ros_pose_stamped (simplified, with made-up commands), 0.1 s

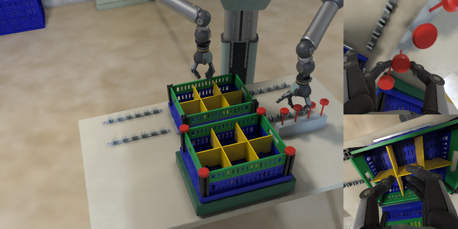R 468 -219 236, 0 0 -100, -17 99 0, 24, tips 0 -22 145, 23 20 147, 0 20 147, -23 19 147. L 622 232 158, 0 1 -100, 64 77 1, 33, tips 0 26 144, 23 -95 136, 0 -24 145, -23 -94 136. Base. Camera 2026 -184 1314, -75 -10 -65, -8 99 -6
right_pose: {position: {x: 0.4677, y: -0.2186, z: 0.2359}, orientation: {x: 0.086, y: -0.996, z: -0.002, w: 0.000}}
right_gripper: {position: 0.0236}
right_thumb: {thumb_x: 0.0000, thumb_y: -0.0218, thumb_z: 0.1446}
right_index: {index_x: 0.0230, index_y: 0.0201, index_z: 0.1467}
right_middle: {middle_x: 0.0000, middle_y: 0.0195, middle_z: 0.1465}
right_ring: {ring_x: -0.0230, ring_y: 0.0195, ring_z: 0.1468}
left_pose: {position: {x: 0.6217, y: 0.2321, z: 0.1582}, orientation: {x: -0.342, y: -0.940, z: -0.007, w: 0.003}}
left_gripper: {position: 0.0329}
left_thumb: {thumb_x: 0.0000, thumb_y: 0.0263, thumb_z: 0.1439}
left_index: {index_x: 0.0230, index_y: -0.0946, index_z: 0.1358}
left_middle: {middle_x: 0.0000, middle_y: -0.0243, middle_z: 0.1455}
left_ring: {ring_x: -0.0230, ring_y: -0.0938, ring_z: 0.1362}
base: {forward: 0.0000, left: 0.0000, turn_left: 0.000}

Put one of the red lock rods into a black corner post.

right_pose: {position: {x: 0.4674, y: -0.2185, z: 0.2360}, orientation: {x: 0.086, y: -0.996, z: -0.002, w: 0.000}}
right_gripper: {position: 0.0240}
right_thumb: {thumb_x: 0.0000, thumb_y: -0.0218, thumb_z: 0.1447}
right_index: {index_x: 0.0230, index_y: 0.0205, index_z: 0.1463}
right_middle: {middle_x: 0.0000, middle_y: 0.0194, middle_z: 0.1461}
right_ring: {ring_x: -0.0230, ring_y: 0.0194, ring_z: 0.1465}
left_pose: {position: {x: 0.6218, y: 0.2324, z: 0.1594}, orientation: {x: -0.341, y: -0.940, z: -0.007, w: 0.003}}
left_gripper: {position: 0.0183}
left_thumb: {thumb_x: 0.0000, thumb_y: -0.0116, thumb_z: 0.1240}
left_index: {index_x: 0.0230, index_y: -0.0876, index_z: 0.1397}
left_middle: {middle_x: 0.0000, middle_y: 0.0283, middle_z: 0.1101}
left_ring: {ring_x: -0.0230, ring_y: -0.0867, ring_z: 0.1403}
